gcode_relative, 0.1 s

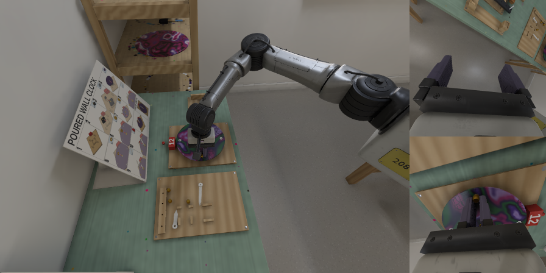R 399 -531 40, 7 10 -99, 80 -60 0, 12. L 467 190 274, 43 -40 -81, -35 -90 25, 94. Base. Camera 659 -208 659, -40 -47 -79, -76 64 1

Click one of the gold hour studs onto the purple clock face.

T1 G91 G1 X0.2 Y0.1 Z-3.1 A-0.6 B0.4 C0.1 S0.0
